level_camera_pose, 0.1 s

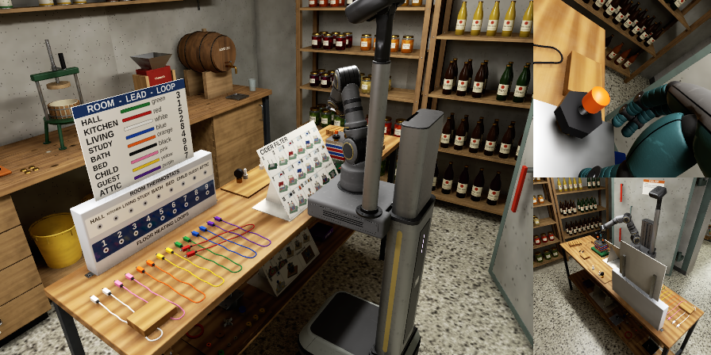R 391 665 1833, 2 100 5, 91 -4 40, 48, tips 20 7 104, 20 67 105, 6 67 105. Base. Camera 823, -2 44 90, 100 4 0
R598666708502600505591496540048t500500500i500500500m500500500 B500500500

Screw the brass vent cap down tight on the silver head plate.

R599667702502600504591496540042t492506500i500501500
